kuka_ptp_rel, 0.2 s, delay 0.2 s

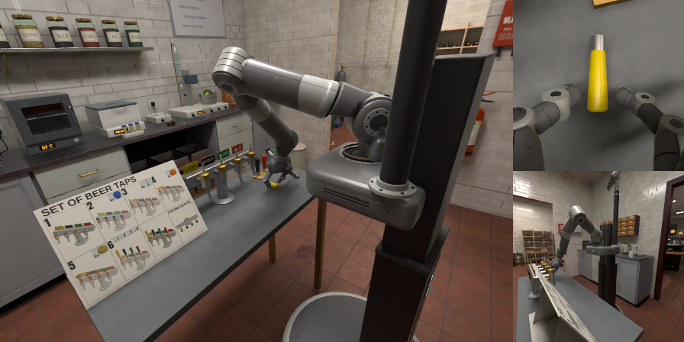R joints -38 67 -52 132 120 49 -24, 526 -123 840, 40 -16 -90, -24 -97 6, 42, tips 0 -34 175, 30 125 157, 0 31 178, -30 120 161. Torso joints 847. Base. Camera -190 668 1392, 66 -62 -42, -70 -71 -6

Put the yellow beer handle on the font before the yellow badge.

PTP_REL {A1 0.10, A2 0.32, A3 0.17, A4 -0.21, A5 0.22, A6 0.06, A7 -0.05}
GRIP(41.7)
